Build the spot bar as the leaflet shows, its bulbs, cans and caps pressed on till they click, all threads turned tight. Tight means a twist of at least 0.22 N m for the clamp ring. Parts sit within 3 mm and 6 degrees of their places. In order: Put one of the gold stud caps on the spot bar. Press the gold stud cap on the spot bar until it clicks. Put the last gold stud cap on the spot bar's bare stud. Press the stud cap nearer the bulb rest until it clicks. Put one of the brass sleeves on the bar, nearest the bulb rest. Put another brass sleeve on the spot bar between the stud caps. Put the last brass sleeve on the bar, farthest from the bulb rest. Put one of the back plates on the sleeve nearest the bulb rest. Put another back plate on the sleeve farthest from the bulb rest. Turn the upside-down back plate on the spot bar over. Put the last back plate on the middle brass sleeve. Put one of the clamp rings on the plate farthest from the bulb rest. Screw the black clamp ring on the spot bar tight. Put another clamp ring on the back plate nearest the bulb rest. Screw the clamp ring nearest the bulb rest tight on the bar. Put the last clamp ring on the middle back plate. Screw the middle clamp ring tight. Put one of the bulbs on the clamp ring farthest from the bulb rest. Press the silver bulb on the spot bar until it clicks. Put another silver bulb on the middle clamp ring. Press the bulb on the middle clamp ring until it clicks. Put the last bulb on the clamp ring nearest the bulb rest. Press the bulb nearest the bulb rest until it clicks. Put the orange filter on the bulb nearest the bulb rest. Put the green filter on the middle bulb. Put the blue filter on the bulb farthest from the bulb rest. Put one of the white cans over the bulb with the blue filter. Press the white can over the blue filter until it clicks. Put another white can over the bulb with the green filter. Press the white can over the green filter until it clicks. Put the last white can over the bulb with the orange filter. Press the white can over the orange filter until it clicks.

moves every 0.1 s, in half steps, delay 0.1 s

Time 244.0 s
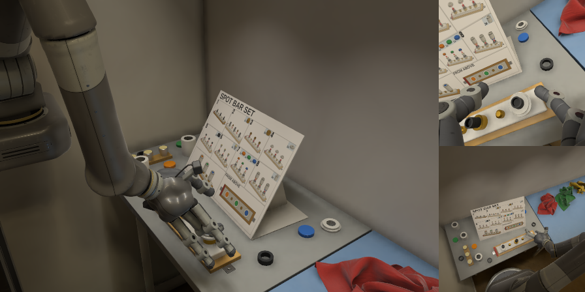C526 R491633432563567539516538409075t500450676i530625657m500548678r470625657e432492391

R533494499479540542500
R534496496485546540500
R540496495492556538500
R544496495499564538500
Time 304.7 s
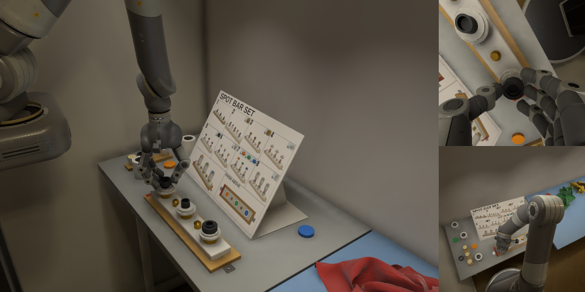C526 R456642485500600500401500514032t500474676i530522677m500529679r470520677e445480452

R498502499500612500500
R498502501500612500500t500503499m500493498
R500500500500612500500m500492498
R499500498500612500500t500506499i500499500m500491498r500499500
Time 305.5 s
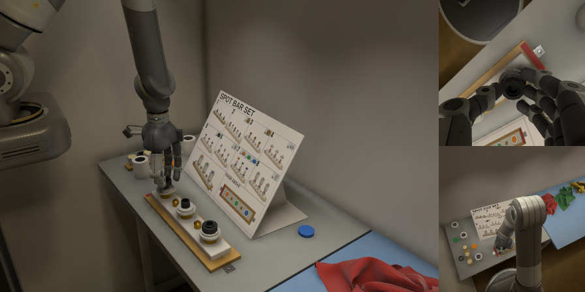C526 R455642484500600500528500596031t500474676i530521677m500528679r470519678e439477467

R499502502500612500500t500503499i500502500m500493498r500502500
R501502502500610500500t500502499
R501502502500610500500m500494498
R501502502500612500500t500504499m500493498
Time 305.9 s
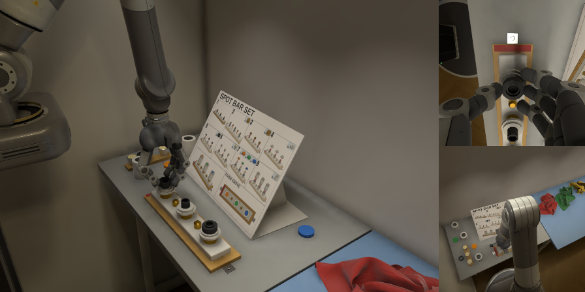C526 R455642485500600500591500542032t500473676i530522677m500528679r470521678e436477472

R501500502500610500500t500508498i500498499m500492498r500498499
R501500502500610500500t500511497i500496499m500490498r500496499
R501502502500610500500t500512496m500489497
R501502502500610500500t500511497
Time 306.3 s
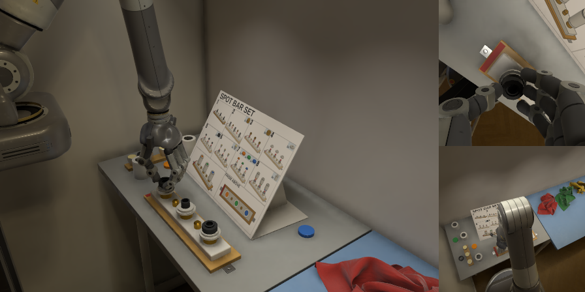C526 R455642485500600500591500458031t500474676i530521677m500528678r470519677e434477477

R502500501500610500500t500508498i500499500m500490498r500499500
R502500499500610500500t500506498i500502500m500491498r500502500
R502502499499610498500t500504499i500503501m500492498r500503501e490504522
R502502499500612500500t500503499i500503501m500493498r500503501
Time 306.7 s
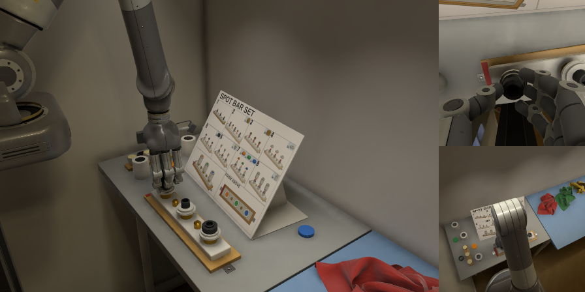C526 R455643485500600500527500404031t500474676i530519677m500529679r470517677e432478482

R502502499500612500500
R502502499500610500500
R502500499500610500500m500492498
R501502498498610501500t500505499m500491498
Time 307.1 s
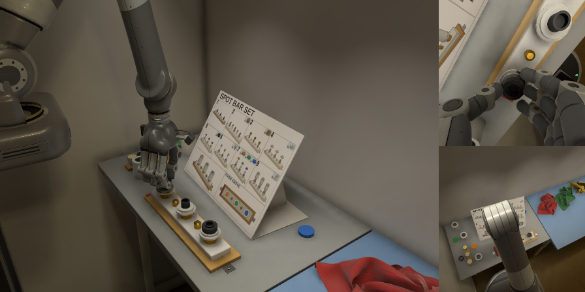C526 R456643485500600500444500417032t500474676i530522677m500529679r470520677e429479488

R502502499498610501500
R500500500500610500500e478514540
R499502498500610500500t500504499m500493498
R499502498500594500500t500502499m500497499
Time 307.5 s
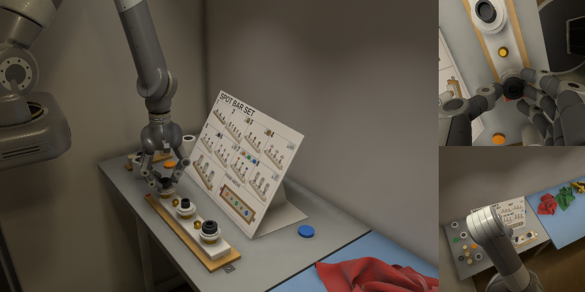C526 R456643485500600500401500489032t500474676i530522677m500529679r470520677e423482498

R500500500500568500500t500499500m500501500
R498500501500532500500t500498500i500502500m500502500r500502500
R496502501500498500500t500497500i500504500m500503500r500504500
R496502499500468500500t500496500i500505500m500504500r500505500
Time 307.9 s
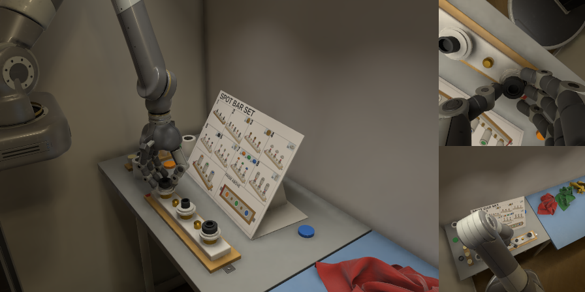C526 R456643485500600500408500540034t500473676i530522678m500530679r470520678e420484504

R498500499498446501500t500492500i500509500m500506500r500510500
R500502500500422500500t500492499m500502499r500509500
R501506502500402500500t500495499m500499499e535488455
R500506500500392500500t500499500
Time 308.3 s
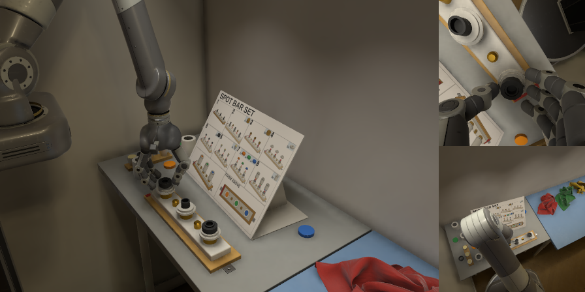C526 R456643485500600500400500501046t500466676i530530678m500535679r470529678e422482500

R502502499500390500500i500501500r500502500
R499500498500390500500
R500500500500390500500
R500498500501392502500
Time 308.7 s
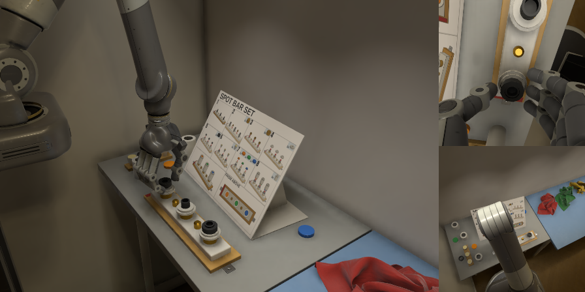C526 R456644485500600500433500426046t500465676i530532678m500533678r470533678e429480490

R500498500501392502500
R500500500500390500500
R500500500500390500500
R500500500500392500500
